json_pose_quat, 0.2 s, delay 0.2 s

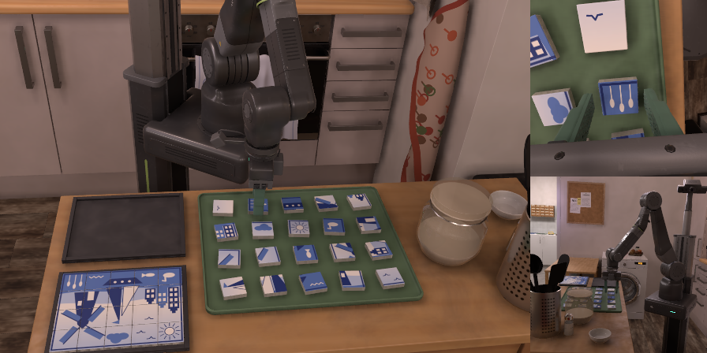R 283 -299 29, 0 0 -100, -44 90 0, 54. Base. Camera 659 -1194 825, -30 74 -60, 91 41 6
{"arm": {"position": [0.283, -0.299, 0.029], "rotation": [0.002, 0.225, -0.974, 0.001], "gripper": 0.054}, "base": [0.000, 0.000, 0.000]}

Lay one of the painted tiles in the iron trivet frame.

{"arm": {"position": [0.283, -0.298, 0.025], "gripper": 0.003}}
